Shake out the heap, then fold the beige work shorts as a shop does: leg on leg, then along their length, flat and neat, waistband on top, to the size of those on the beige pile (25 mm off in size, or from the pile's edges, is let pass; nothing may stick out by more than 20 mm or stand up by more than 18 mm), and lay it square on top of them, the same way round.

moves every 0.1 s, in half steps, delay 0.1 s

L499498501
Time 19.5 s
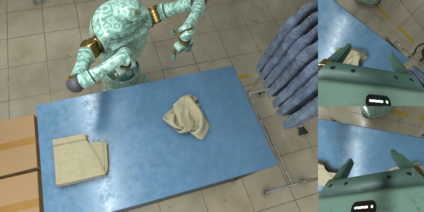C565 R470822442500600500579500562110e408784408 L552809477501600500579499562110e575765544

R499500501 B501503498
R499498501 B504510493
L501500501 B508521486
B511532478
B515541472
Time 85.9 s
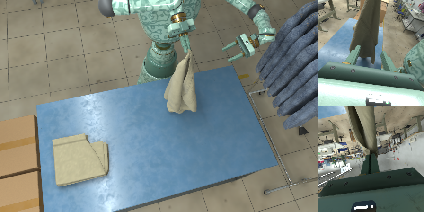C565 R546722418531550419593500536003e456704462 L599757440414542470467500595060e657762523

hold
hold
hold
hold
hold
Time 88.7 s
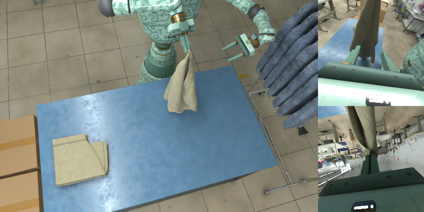C565 R546722418531550419593500536003e456704462 L599757440414542470467500595060e657762523

hold
hold
hold
hold
hold
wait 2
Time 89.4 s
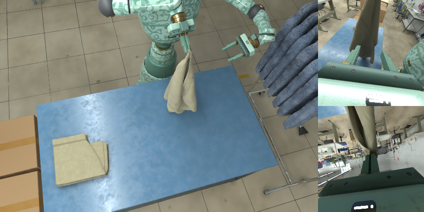C565 R546722418531550419593500536003e456704462 L599757440414542470467500595060e657762523

hold
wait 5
R499498502502504494500
R499498502505508489500
R499498502508510488500
R499498502510510486500
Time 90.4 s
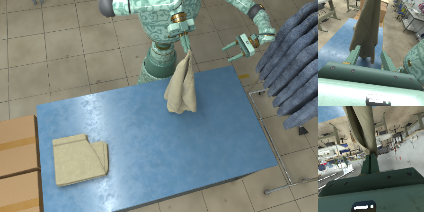C565 R546722418531551419594494533003e456705462 L599757440414542470467500595060e657762523

R499498502511512484500
R499498502511512484500
R501498502511514484500
R501498502511514482500
R499498502512516480500
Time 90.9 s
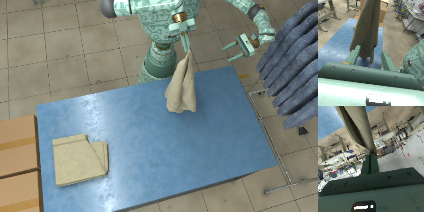C565 R546722418529555422596478520003e458705461 L599757440414542470467500595060e657762523

R498498501512516480500
R499496502514516481500
R499496502514516481500
R499498502514518479500
R499498502514520479500
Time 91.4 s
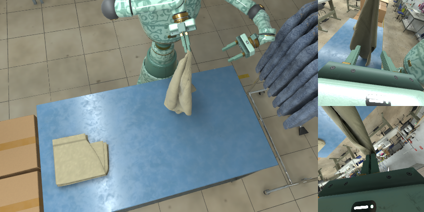C565 R546722418528560425592460502003e459706461 L599757440414542470467500595060e657762523

R501498502514520479500
R501498502514522479500
R499498502514522479500
R499496502514522479500e510508493
R499498502514524479500
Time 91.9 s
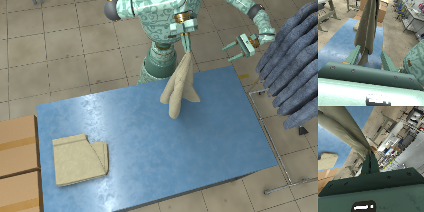C565 R546722419525565429581445478003e462707460 L599757440414542470467500595060e657762523

R499498502517524478500
R499498502517526478500
R499496502514526479500
R499498502514526479500
R501498502514526479500
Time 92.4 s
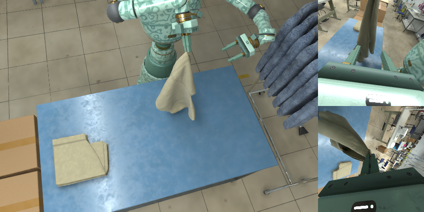C565 R546722419523571433561436453003e465708458 L599757440414542470467500595060e657761523

R501498502514528479500
R499496502514528479500
R499496502514528479500
R499498502512528478500
R499498502508528477500
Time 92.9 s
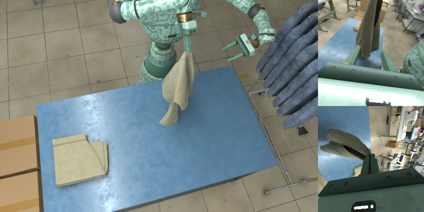C565 R546722419520576438533435431003e468709458 L599757440414542470467500595060e657761523

R499496502506528477500
R501494502506530477500
R502496501506530477500
R500496500506528479500e504498501
R500496500506528479500
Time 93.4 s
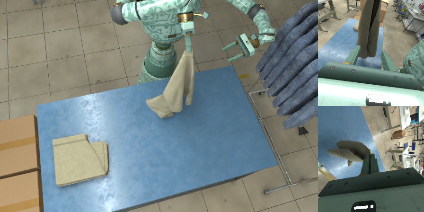C565 R547722419520576438500437422003e469710457 L599757440414542470467500595060e657761523

R499494502506528477500
R501496502506526477500e499496502
R499498502506526479500
R500496500506526479500
R500496500506526479500
